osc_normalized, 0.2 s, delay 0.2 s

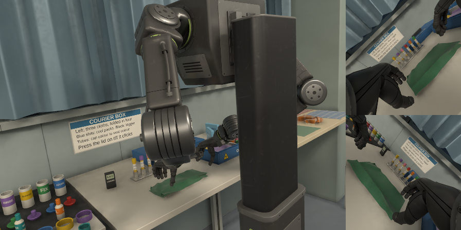R 230 -85 81, 22 5 -98, 95 21 22, 43, tips 12 12 104, 18 67 105, 3 67 105, -11 68 102, -23 69 92. L 218 119 82, 23 -5 -97, -96 18 -23, 39, tips 12 -13 105, 18 -66 105, 3 -65 105, -11 -66 103, -23 -68 92. Base. Camera -464 632 473, 76 -63 -19, -65 -75 -10

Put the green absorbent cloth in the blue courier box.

[0.000, 0.000, 0.000, 0.000, 0.000, 0.000, -0.08, 0.000, 0.000, 0.000, 0.000, 0.000, 0.000, 0.000, 0.000, 0.000, 0.000, 0.000, 0.000, 0.000, 0.000, 0.000, -0.002, -0.003, -0.002, -0.013, 0.003, -0.005, 0.01, 0.000, 0.000, 0.000, 0.000, 0.000, 0.000, 0.000, 0.000, 0.000, 0.000, 0.000, 0.000, 0.000, 0.000, 0.000, 0.000, 0.000, 0.000]
